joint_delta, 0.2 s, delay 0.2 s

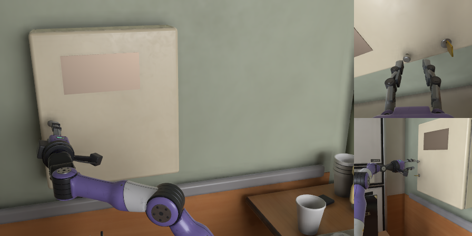R joints -17 29 62 56 -4 108, 521 -60 1183, 79 -61 6, 23 20 -95, 36. Camera -206 568 1519, 48 -82 -31, -87 -50 -1

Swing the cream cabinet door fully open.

R551548391431528491464
